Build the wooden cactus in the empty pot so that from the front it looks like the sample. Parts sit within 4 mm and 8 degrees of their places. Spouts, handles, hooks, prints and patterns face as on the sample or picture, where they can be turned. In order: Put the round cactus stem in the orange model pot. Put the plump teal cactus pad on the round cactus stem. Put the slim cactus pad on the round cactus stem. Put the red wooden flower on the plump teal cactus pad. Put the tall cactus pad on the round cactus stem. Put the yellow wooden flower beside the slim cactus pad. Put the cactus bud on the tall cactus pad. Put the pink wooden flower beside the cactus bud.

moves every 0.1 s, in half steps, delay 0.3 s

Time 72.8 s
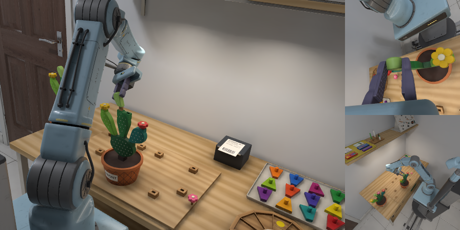C525 R463594476488553416428554544025e456527448

R500512500
R500510500
hold
hold
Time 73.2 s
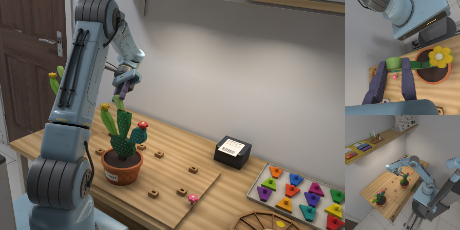C525 R463597476488553416428554544025e456528449

R501502499
R501500499
hold
R500500497501500499510
R501500499501500499508
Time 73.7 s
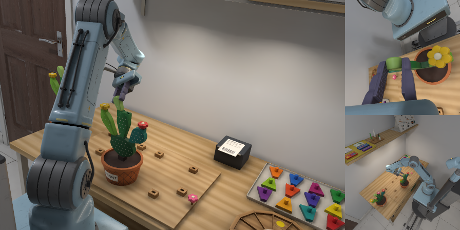C525 R463597476488553416429554544025e455528449

R500500500
hold
hold
R500500500
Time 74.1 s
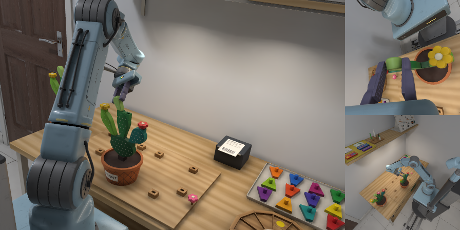C525 R463597475489554416429554544033e455528449

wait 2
R498496510
R501492521
R508492528503504500500
R518496533507510499500
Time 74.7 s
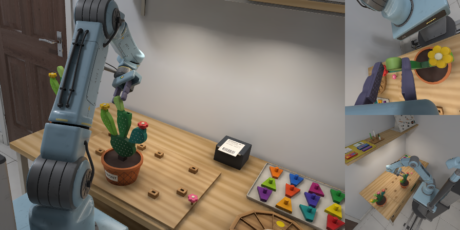C525 R463597476489554416429554544033e455528449

R538514530516522496500
R558534525524534493510
R572548511530542490500
R579558498533546488500
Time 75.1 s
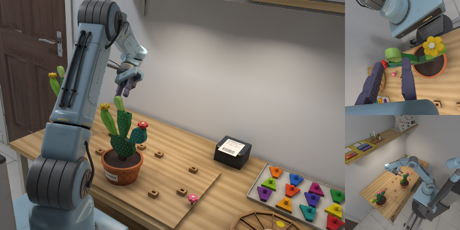C525 R465596482484557419432553551033e458530452

R581562485531546483500
R579564475529544481500
R578564466526542480500
R578564460524540479500
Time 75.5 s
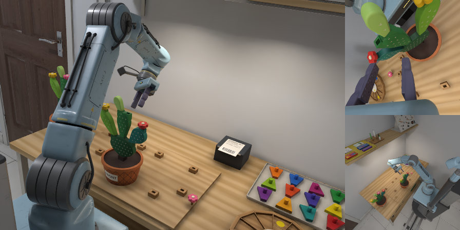C525 R481608483467574442457543579043e465529449

R578564454520538478500
R578564451519538476500
R576566449517536475500
R574566444514536475500e525508500
